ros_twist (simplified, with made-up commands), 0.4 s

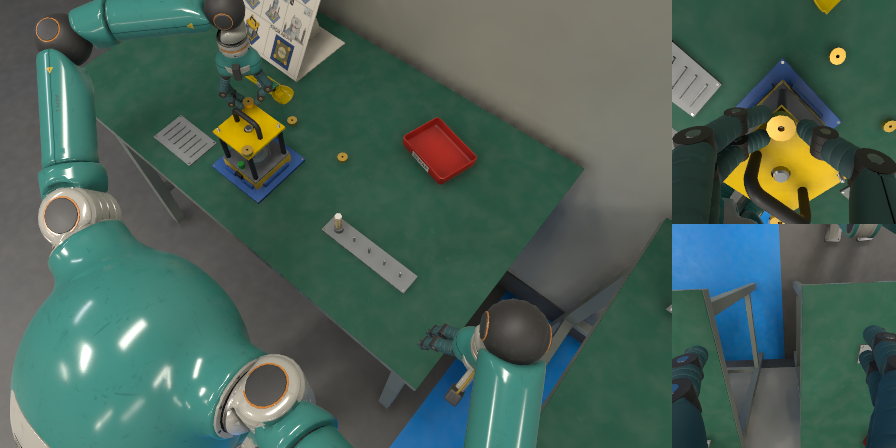R 322 -427 203, 1 1 -100, 0 100 1, 126, tips 0 -75 146, 12 74 147, -12 74 147. L 514 254 153, 0 0 -100, 67 -74 0, 21, tips 0 19 145, 12 -19 147, -12 -19 146. Base. Camera 97 -376 968, 33 31 -89, 65 -76 -2

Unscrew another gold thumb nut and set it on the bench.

right_twist: {linear: {x: 0.000, y: 0.000, z: 0.000}, angular: {x: 0.00, y: 0.00, z: 0.00}}
right_gripper: {position: 0.126}
right_thumb: {thumb_x: 0.000, thumb_y: 0.000, thumb_z: 0.000}
right_index: {index_x: 0.000, index_y: 0.000, index_z: 0.000}
right_middle: {middle_x: 0.000, middle_y: 0.000, middle_z: 0.000}
left_twist: {linear: {x: -0.003, y: 0.000, z: 0.000}, angular: {x: 0.00, y: 0.00, z: -2.08}}
left_gripper: {position: 0.023}
left_thumb: {thumb_x: 0.000, thumb_y: 0.000, thumb_z: 0.000}
left_index: {index_x: 0.000, index_y: -0.002, index_z: 0.000}
left_middle: {middle_x: 0.000, middle_y: 0.000, middle_z: 0.000}
cmd_vel: {linear: {x: 0.000, y: 0.000}, angular: {z: 0.000}}
